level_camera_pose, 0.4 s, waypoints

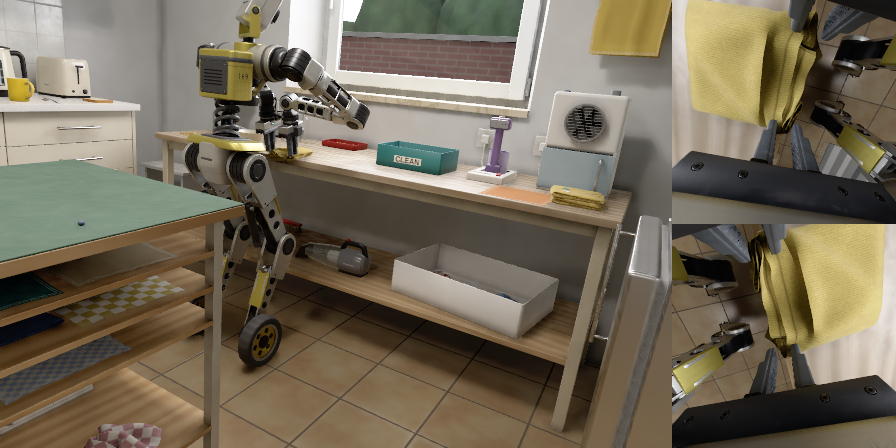R -153 310 2078, 11 98 19, 52 -22 83, 20. L -253 308 2143, 12 98 18, -52 22 -83, 20. Base. Camera 1121, 2 28 96, 100 -8 0
R462577769511598519552478583020 L437577786512598518448522417020 B500500500

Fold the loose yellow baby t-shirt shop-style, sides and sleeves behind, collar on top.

R461573769503600505553494585020 L436573785503600506447506415020
